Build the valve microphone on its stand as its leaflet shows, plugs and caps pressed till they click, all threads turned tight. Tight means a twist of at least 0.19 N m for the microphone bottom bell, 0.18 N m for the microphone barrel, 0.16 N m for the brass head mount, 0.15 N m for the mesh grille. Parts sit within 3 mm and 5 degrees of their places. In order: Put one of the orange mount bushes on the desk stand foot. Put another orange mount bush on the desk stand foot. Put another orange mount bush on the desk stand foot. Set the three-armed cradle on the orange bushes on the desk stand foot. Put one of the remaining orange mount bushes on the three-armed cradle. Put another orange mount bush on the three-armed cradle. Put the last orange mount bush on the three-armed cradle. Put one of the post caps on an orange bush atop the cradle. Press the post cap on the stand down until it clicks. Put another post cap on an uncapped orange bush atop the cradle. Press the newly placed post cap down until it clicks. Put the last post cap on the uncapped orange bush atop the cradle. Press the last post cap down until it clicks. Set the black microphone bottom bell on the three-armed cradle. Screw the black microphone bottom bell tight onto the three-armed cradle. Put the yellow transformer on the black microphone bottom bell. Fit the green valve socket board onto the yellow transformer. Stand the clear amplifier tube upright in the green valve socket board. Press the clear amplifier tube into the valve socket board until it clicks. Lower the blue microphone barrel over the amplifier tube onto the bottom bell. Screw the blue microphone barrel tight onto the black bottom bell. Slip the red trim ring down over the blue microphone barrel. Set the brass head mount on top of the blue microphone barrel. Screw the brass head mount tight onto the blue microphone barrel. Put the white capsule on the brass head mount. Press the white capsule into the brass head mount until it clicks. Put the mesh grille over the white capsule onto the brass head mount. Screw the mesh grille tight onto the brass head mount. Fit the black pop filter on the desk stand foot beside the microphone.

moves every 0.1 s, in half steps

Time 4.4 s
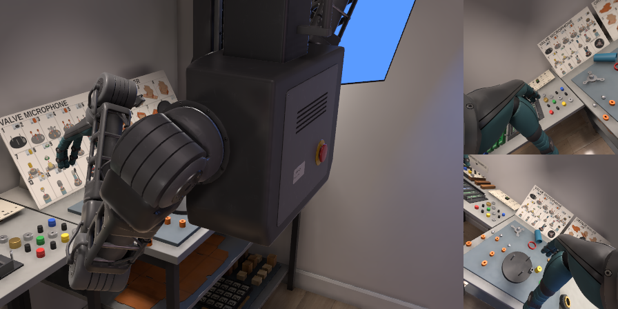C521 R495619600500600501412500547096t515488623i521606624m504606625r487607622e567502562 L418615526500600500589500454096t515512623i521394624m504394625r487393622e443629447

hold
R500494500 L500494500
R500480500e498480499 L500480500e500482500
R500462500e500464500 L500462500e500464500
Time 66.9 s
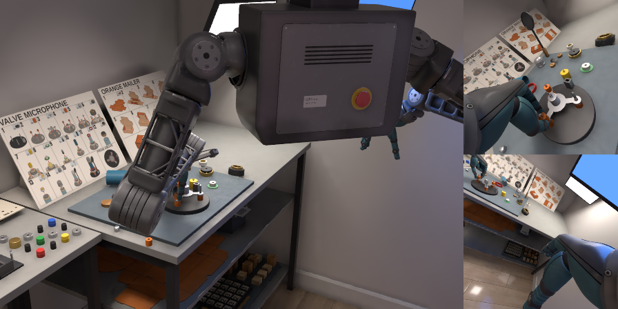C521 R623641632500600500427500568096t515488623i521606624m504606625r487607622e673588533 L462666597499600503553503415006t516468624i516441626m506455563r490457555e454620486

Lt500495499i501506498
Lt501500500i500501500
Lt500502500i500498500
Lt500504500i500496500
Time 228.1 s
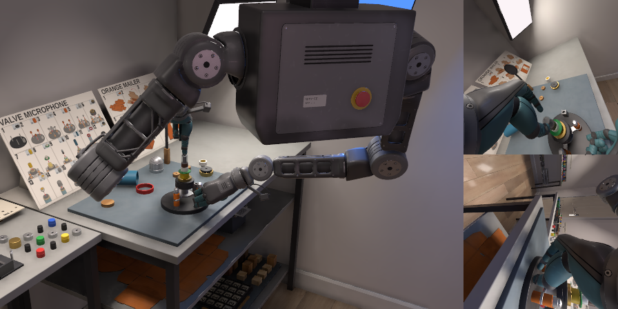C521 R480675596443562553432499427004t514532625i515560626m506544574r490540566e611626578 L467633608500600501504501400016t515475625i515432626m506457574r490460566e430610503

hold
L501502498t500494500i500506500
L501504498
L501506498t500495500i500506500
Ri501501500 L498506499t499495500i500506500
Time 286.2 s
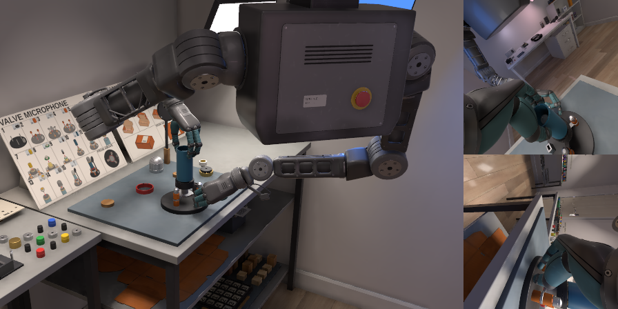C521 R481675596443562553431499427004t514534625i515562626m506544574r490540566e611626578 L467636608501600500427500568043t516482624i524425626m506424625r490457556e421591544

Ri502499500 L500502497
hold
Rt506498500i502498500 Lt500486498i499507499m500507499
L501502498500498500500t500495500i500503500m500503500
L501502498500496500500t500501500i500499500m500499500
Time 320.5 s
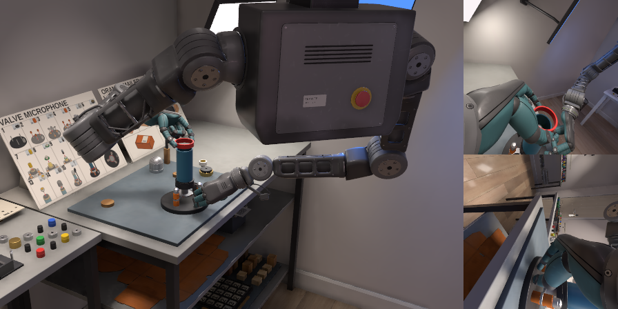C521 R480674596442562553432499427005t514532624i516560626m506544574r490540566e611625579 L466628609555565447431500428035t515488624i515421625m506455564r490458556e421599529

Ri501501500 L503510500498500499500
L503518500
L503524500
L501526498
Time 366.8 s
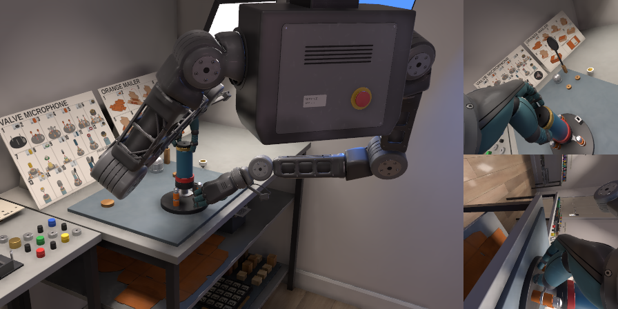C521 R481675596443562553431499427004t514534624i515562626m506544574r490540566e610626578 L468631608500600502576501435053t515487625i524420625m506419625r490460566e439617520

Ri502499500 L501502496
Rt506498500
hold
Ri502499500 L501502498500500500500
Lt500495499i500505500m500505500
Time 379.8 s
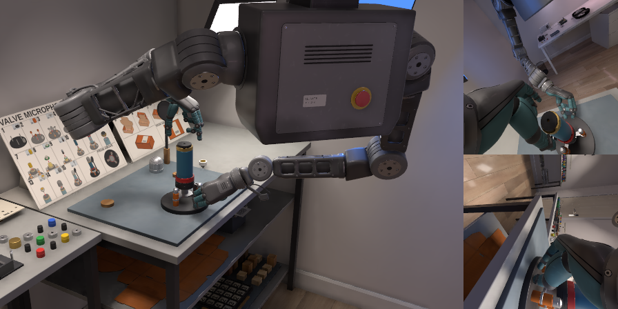C521 R480675596442562553432499427005t514532625i515561626m506544574r490540566e610625578 L467622608499600500403499523064t515503625i519401626m505449601r490460566e415587535

Li498494498m501507475
Rt506501499 Li498498499
Ri502492497 Li499499500m500500496
Lm500500498
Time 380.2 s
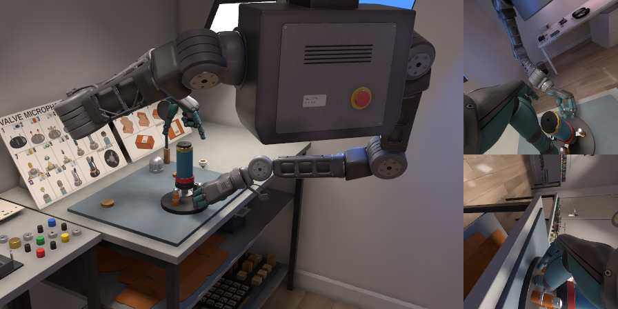C521 R480675595442562553432498427005t514532624i515560626m506544574r490540566e610625579 L467622608499600500403499523072t515512623i515394624m506456575r490460566e415587535

Rt506502499
Rt506503500
Lt500498501i500501501
Rt507503500 L506496516503496500500t500484502i500512502
Rt507503500 L510488541506488499500t500484501i500512502
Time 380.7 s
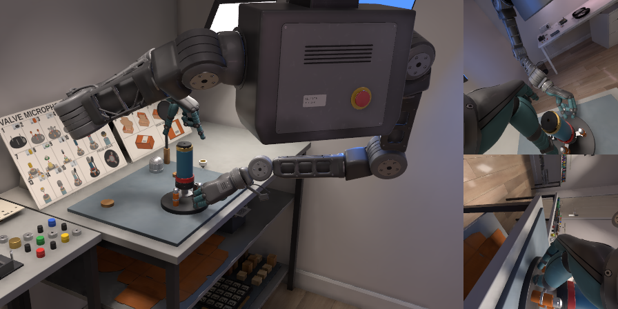C521 R480675596442562553432499427005t514532624i515561625m506544574r490540566e610625579 L467622609499600501402499522066t515508624i515399625m506456574r490460566e415587535

L515488572507480497500t500488500i500511500
Rt507503500 L520494593508474499500
L520500606510470500500t500500498i500502498
L522500610512470501500t500498498i500507499
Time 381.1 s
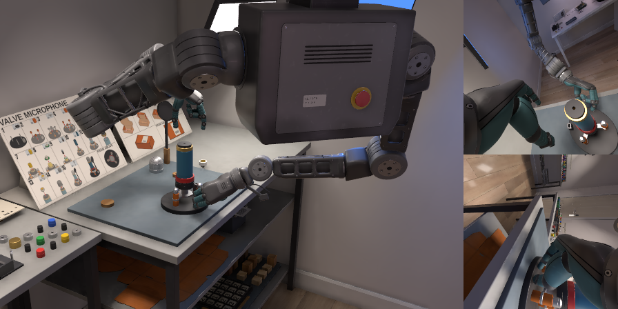C521 R480675596442562553432499427005t514533624i515561625m506544574r490540566e610625578 L470620626499600506400499505047t515495625i515411626m506456574r490460566e420589546

L521502611512470501500t500491500i500511500
L522502610512470501500t500489500i500510500
L522500610512470501500t500496500i500503500
Rt507503500 L522500610512470501500t501490499i501510499m500500497r500500498
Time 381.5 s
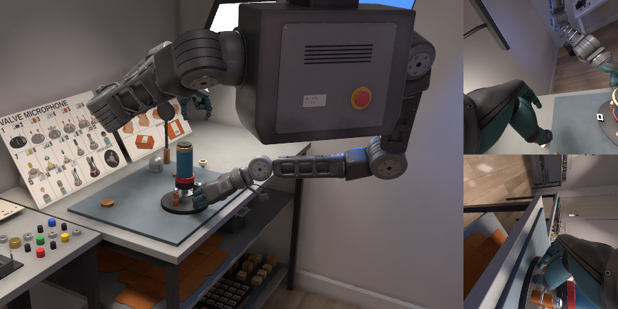C521 R480675596442562553432499427005t514533624i515561625m506544574r490540566e610626578 L474620649497599512401499484033t515486625i515421626m506456574r490460566e429589559

Ri502491498 L522506610512470504500t500498500i500501500m500501500r500500501
L521512608512470504500i500502500m500500501r500500501
Rt507503499 L521530601512472504500t499502500i499497500
L518554589512470504500
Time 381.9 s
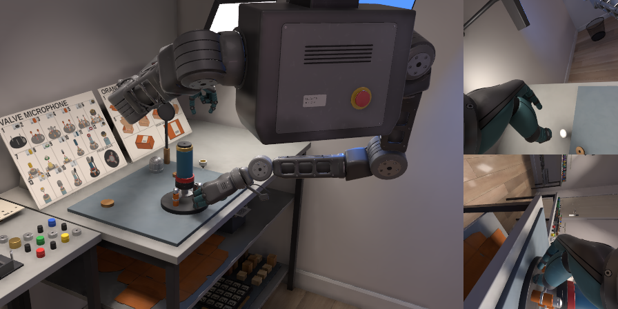C521 R480675596442562553432499427005t514533625i515561626m506544574r490540566e610625578 L478622671492598518407499464029t515484624i515424625m506456574r490460566e440587571

Ri502490497 L515582565511470505500e539514521
L510598541511470505500i500499500
L506610522511470505500
L506616512511470505500
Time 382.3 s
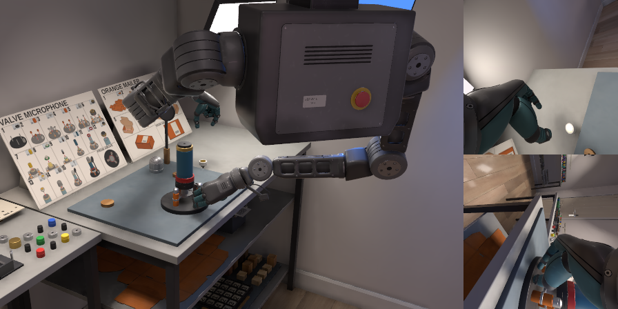C521 R480675596442562553432499427005t514532624i515561626m506544574r490540566e610626579 L480641682485596522416499446030t515484624i515423625m506456575r490460566e447592573

L507616507510472507500
L505614506510472507500
L505596506508476506500
L505572503505482503500
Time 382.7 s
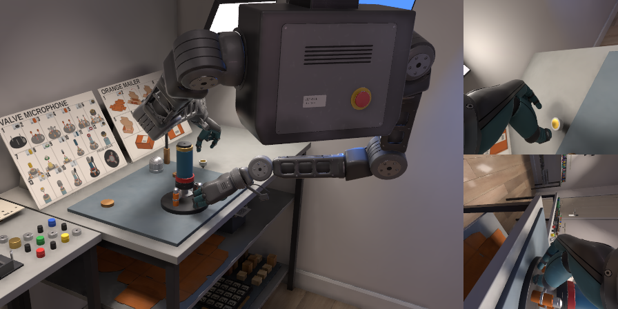C521 R480675596442562553432499427005t514532624i515561626m506544574r490540566e610626579 L480662683476594524428499430030t515484624i515423625m506456575r490460566e454599571

L503542502503490502500
Rt508504499 L503520500
Ri503490497 L500506500502498501500
hold
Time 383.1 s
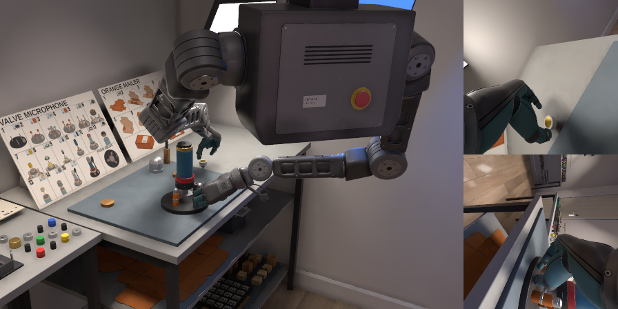C521 R480675596442562553432499427005t514532624i515561626m506544574r490540566e610626579 L480668684474594524432500427030t515484624i515423625m506456575r490460566e457601571

hold
Rt507505499
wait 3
Ri502491497 L503504500
L498518503497500498500
L494532505
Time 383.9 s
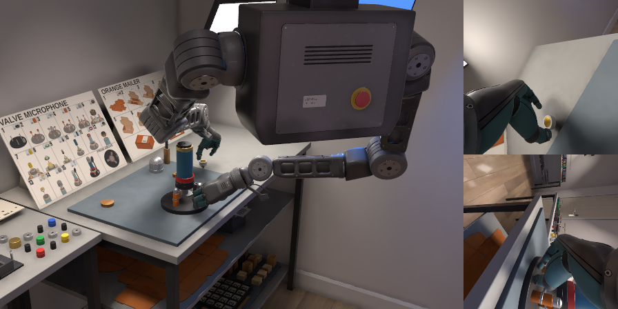C521 R480675596442562553432499427005t514532624i516561625m506544574r490540566e610626579 L480669684474594523432499427030t515484624i515423625m506456575r490460566e458601572

Ri502490497 L491538509497498498500
L493534507
L497520505
Rt508505499
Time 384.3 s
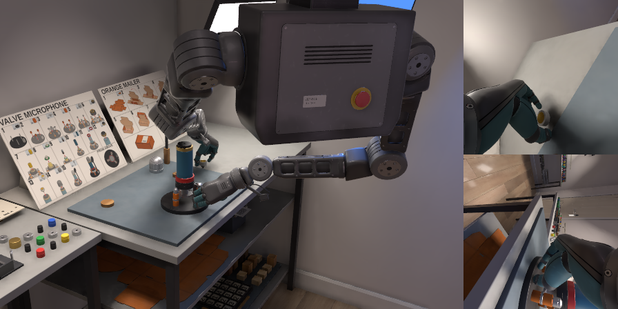C521 R480675596442562553432499427005t514533624i515561625m506544574r490540566e610626579 L478676686475594522432499426030t515484624i515423625m506456575r490460566e463599575

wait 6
Ri502489497
Rt508506500
hold
Lt501495500i500505500
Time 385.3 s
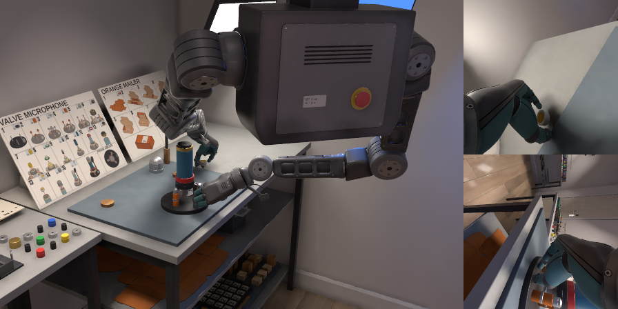C521 R480675596442562553432499427004t514534625i515562626m506544574r490540566e610626578 L478676686475594522432499426030t515484624i515423625m506456575r490460566e463599575

Rt508505499
Rt508504499 Lt500495500i500505500
Lt500496500i500505500
Lt500496500
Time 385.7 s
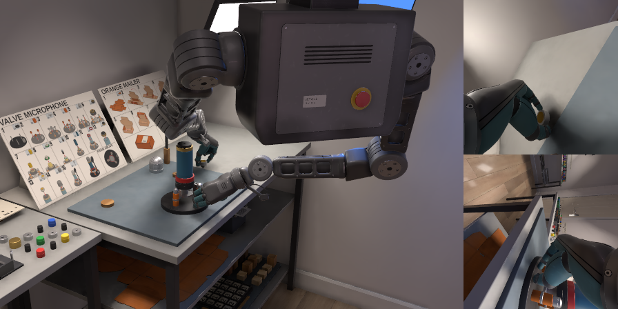C521 R480675596442562553432499427004t514534625i515562626m506544574r490540566e610626578 L478676686475594522432499426020t515478624i515429625m506456575r490460566e463599575

Rt508504499i503488496 Lt500496500i500504500
Rt508503499 Lt500496500i500505500
Lt500496500
Lt500496500i500505500
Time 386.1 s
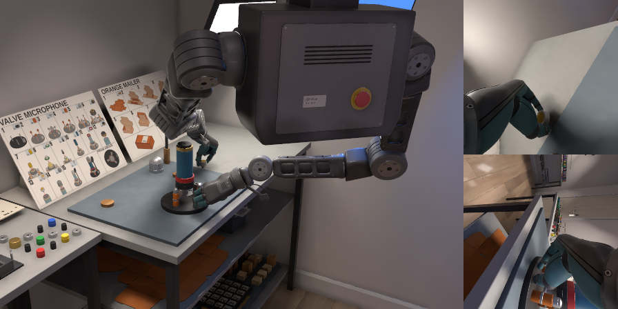C521 R480675596442562553432499427005t514533625i515561625m506544574r490540566e610626578 L478676686475594522432499426015t515474625i515433626m506456575r490460566e463599575

Lt500497499i500504499m500500499
Lt501493498i501508498m500500497r500500498
Lt501489497i502511497r500500497
L503492500500502500500i501510497m500500497r500500497
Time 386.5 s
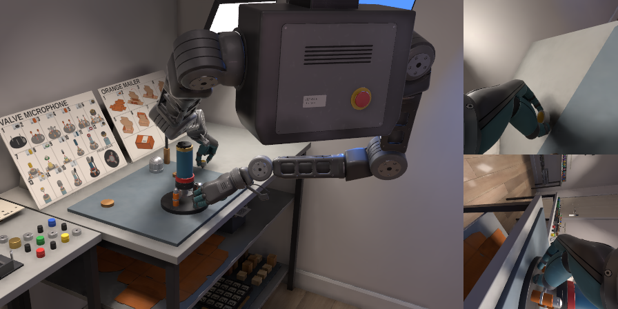C521 R480675596442562553432499427005t514533625i515561625m506544574r490540566e610626578 L478676686475594522432499426014t515474624i516434625m506456572r490459564e463599575

Rt507503499i502488496 L503468500500504500500t500488498i501511497m500500497r500500497
L501440498500512500500m500500497r500500497
Ri503488496 L500412500501522498500m500500497r500500497
L500394500501530498500e448472497
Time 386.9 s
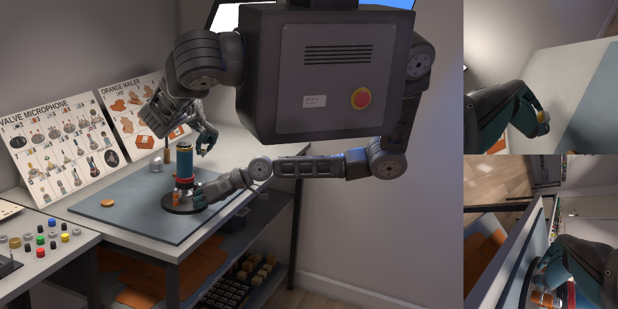C521 R480675596442562553432499427005t514532624i515561625m506544574r490540566e610626578 L478662686478594525425500434014t515473625i515434625m506456568r490459560e457598573

L500384500500534500500t501488497m500500497r500499497
Rt507504499 L501386498498536499500
L501386498498536499500m500500497r500499497
L500388493498536499500
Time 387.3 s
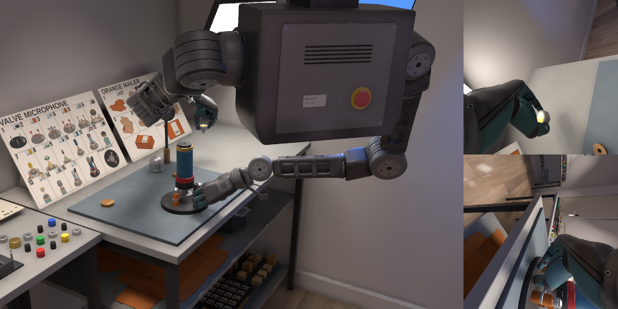C521 R480675596442562553432499427005t514532624i516561625m506544574r490540566e610626578 L478638685484594530411499455014t515473625i515434625m506456565r490458557e449591574

Rt507505499 L498390482500536500500m500499498r500499499
L496402460498536499500
Ri502488497 L490424431498536499500
L486452406498536499500e435504446
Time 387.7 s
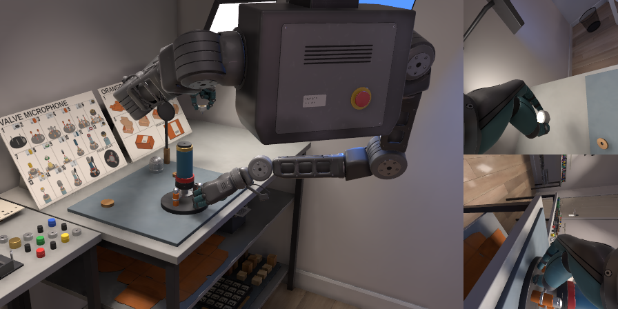C521 R480675596442562553432499427005t514532624i515561626m506544574r490540566e610626579 L477619675492594533402499479014t515473625i515434625m506455563r490457556e441586573

L485480391498536499500e433514432
Rt508505499 L487496385498536499500e439516427
Rt508506499 L487504385498536499500e446516424
L484504385500536497500e449510424
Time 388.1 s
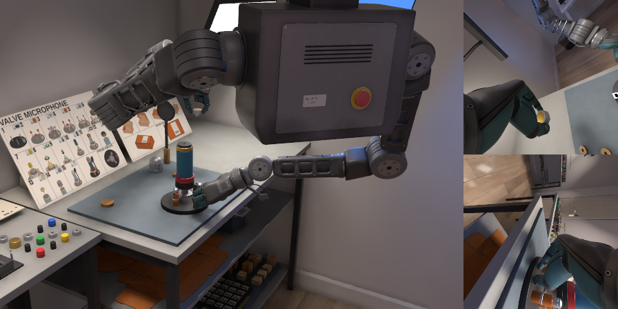C521 R480675596442562552432498427005t514532624i515560626m506544574r490540566e610625579 L474617653501594535400499505014t515473625i515434625m506455563r490457556e428588558

L484506385498536499500
Ri503489496 L484504385498534499500
Rt508506499 L485504383497534498500
L485504383497536498500
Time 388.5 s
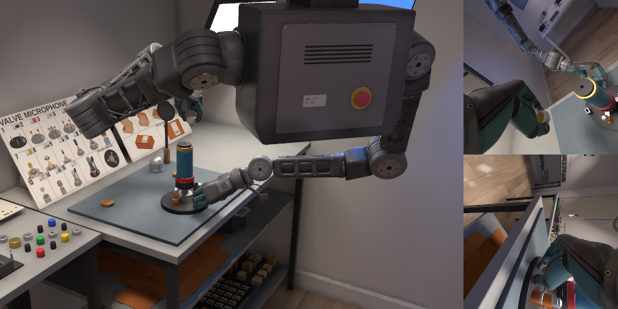C521 R480675596442562553432499427005t514533624i516561626m506544574r490540566e610625579 L470617629510594533404500529014t515473625i515434625m506455563r490457556e419589543

Ri502489496 L484504385498536499500
L487506395498534499500
L488514413498526499500
L493516441498518499500
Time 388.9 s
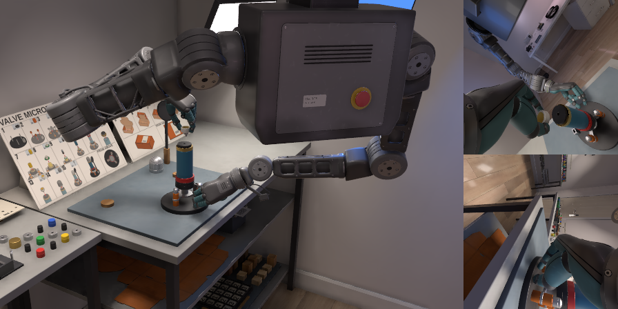C521 R480675596442562553432499427005t514533624i515561625m506544574r490540566e610625578 L468619609517594530413499549014t515473625i515434625m506455563r490457556e413586529

L497512470498510499500
L501506488
hold
hold
hold
